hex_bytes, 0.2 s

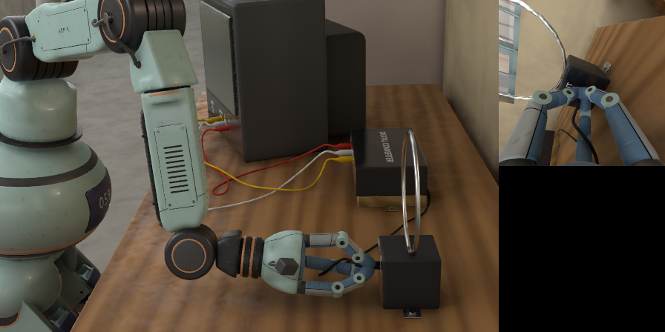R 136 522 933, 99 14 -8, -13 98 12, 0, tips 0 -11 144, 3 -3 144, 0 7 142. Base. Camera 569, -2 35 94, 100 6 0

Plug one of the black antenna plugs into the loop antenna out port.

7FF7F882D80283C643E7880075C85F8BC86A8B17638618A1800800800
